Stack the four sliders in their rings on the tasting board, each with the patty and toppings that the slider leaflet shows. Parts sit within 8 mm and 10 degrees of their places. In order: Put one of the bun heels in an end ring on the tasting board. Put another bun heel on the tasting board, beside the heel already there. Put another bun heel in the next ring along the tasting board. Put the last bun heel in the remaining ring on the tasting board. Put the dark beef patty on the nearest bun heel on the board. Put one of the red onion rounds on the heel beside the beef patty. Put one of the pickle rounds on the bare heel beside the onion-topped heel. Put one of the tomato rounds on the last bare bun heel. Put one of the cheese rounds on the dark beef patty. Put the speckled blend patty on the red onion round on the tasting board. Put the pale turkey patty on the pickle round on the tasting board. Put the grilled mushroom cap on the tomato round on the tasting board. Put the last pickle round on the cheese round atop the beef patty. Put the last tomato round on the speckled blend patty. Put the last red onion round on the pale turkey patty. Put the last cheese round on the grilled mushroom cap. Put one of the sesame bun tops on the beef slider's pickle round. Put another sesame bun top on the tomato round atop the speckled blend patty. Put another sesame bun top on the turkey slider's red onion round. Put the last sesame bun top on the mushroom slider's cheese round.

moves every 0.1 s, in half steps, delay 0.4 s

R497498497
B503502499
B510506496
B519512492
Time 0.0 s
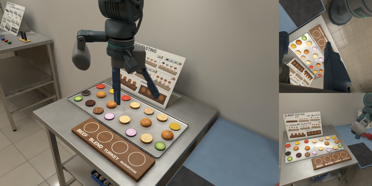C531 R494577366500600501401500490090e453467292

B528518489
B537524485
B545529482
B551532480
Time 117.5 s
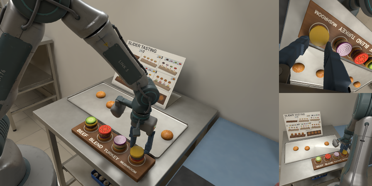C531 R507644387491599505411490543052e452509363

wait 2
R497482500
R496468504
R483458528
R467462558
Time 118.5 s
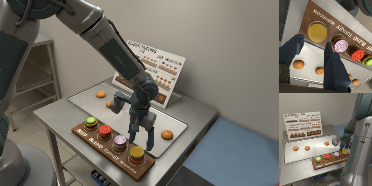C531 R504638392491599505411490543059e446506364

R442506611
R442508611
R442508611
R442508611
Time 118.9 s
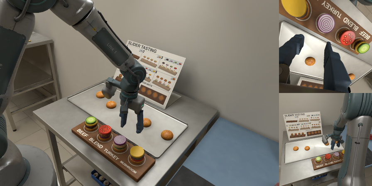C531 R491637417491600504410490543060e441507374

R443508613
R443508613
R444508611
R443506610
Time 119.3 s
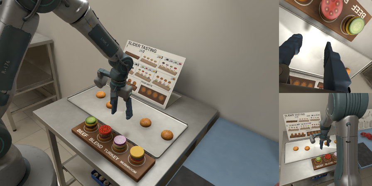C531 R480639438491600504410490543063e438510385

R443508613501500499500
R443508613
R442510611
R446510607
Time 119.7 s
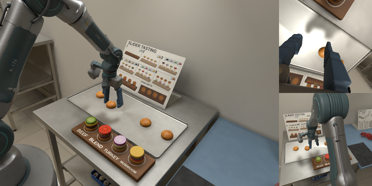C531 R467641464491599504410490543063e434516398

R453514595
R460518576
R473520549
R486518525
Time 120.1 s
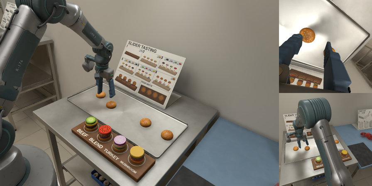C531 R454644488492600504410491544063e430525412

R494510508
hold
hold
hold
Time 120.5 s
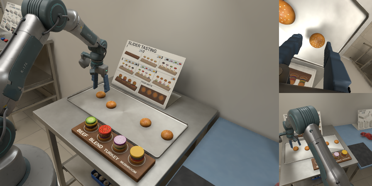C531 R448648499491600504410491543063e427532420

hold
hold
R500498497
hold
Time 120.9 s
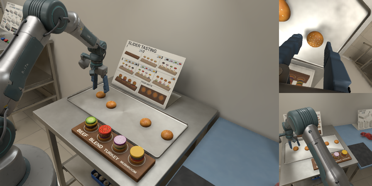C531 R448649500491599505410490543063e427533420

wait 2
R499508499
R499522499
R499534499
R499536499
R500528497
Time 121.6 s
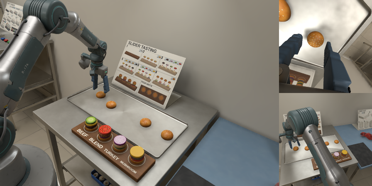C531 R448649500491599505410490543063e428533420

R500516497500500500484
R501504496
R501500496
hold
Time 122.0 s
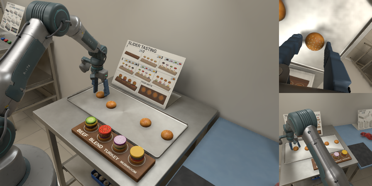C531 R448657500491599504410490543063e429537423

hold
hold
hold
R499498499501500501494
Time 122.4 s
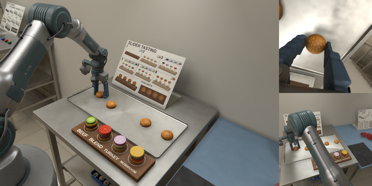C531 R449658499491599504410490543053e429537423

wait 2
R499482499
R499464493
R499440467
R499430436
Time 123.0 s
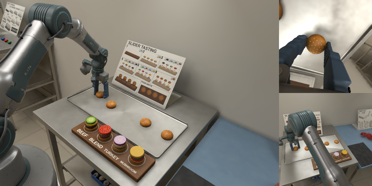C531 R449658500490599505411489543053e429537423

R500438404
R501458381
R499472371
R499476368
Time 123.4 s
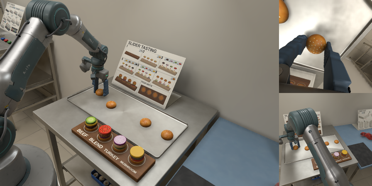C531 R449648493490599505411489543053e428528416

R499478368
R501478367
R501478370
R501480373
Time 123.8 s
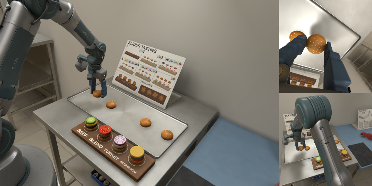C531 R450641468490599506411489543053e426513398

R499486385
R499492402
R499502434
R499508462
